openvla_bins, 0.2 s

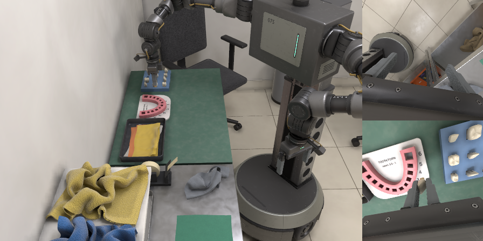R -136 -202 1836, 5 78 63, 4 -63 77, 16. L 405 161 1280, 5 77 63, -89 32 -33, 108. Base. Camera 1096, -5 -78 -63

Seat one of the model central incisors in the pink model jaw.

133 139 115 127 107 111 0 128 128 128 128 128 128 250 128 128 128
